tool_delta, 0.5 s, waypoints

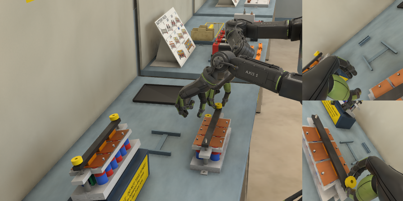R 236 694 1508, -2 100 -1, -96 -2 -29, 23, tips 14 28 124, 23 67 124, 6 66 125, -10 43 56, -22 42 51. L 113 623 1289, 1 100 0, 95 -1 -31, 31, tips 15 -23 124, 24 -70 126, 7 -70 125, -10 -40 66, -21 -39 60. Base. Camera 822, -2 40 91, 100 4 0

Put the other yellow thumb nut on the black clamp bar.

R499500501500500500511t501493500i500504501m500505500r500499502l500499501 L500500500t500500500i500500500m500500500r500500500l500500500 B500500500
